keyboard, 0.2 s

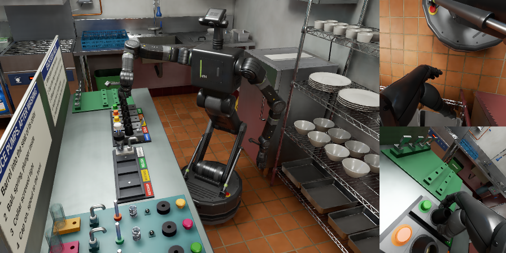R -383 737 1540, 0 100 1, -40 -1 92, 40, tips 7 20 124, 25 72 125, 8 77 126, -10 43 56, -22 42 51. L 564 1276 1731, 37 68 63, 35 -73 59, 96, tips 15 12 123, 21 -106 124, 4 -106 125, -13 -107 122, -28 -104 102. Base. Camera 1705, 1 50 87, 100 -2 0

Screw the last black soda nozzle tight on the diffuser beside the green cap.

R> z7 thumb 6 -2 1 index -1 5 0 middle -1 -1 0 ring 0 -2 6 little 0 -1 4
